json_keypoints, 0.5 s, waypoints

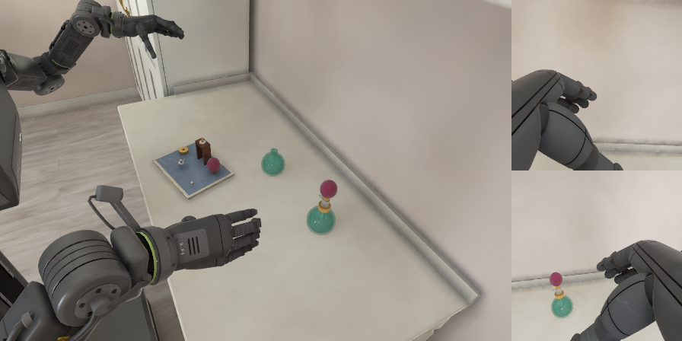R 412 -357 1070, 47 61 -64, 87 -44 21, 81, tips 13 -10 103, 18 89 104, 3 90 105, -11 90 102, -24 88 86. L 495 220 1124, 47 -68 -57, -88 -30 -37, 81, tips 13 10 103, 18 -89 104, 3 -89 105, -11 -90 102, -24 -88 86. Base. Camera 313 -650 1446, 35 66 -67, 89 -45 2
{"right": {"points": [355.9, -430.0, 1147.5, 368.2, -334.8, 1059.6, 455.8, -379.4, 1081.2], "thumb": [12.5, -10.4, 103.3], "index": [17.8, 89.0, 104.3], "middle": [3.3, 89.6, 105.3], "ring": [-10.6, 89.9, 102.2], "little": [-23.7, 87.8, 85.8]}, "left": {"points": [438.9, 301.2, 1191.9, 450.7, 205.0, 1105.1, 539.3, 234.8, 1142.3], "thumb": [12.6, 10.3, 103.3], "index": [17.8, -89.0, 104.3], "middle": [3.3, -89.5, 105.3], "ring": [-10.6, -90.1, 102.1], "little": [-23.7, -87.9, 85.7]}, "base": [0.0, 0.0, 0.000]}

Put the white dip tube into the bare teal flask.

{"right": {"points": [353.0, -426.5, 1149.7, 365.6, -331.6, 1061.6, 453.1, -376.2, 1083.6]}, "left": {"points": [435.9, 304.7, 1192.2, 447.9, 208.3, 1105.7, 536.4, 238.2, 1143.2]}, "base": [9.9, -16.9, 0.002]}
